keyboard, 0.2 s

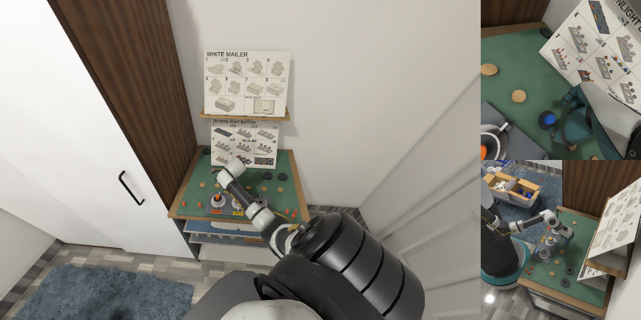R -43 677 585, 0 100 -1, -9 1 100, 29, tips 15 16 124, 15 77 125, 6 43 74, -10 40 66, -21 39 60. Base. Head -43 42. Camera 754, 0 67 74, 100 0 0

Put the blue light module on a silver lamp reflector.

> s1 x1
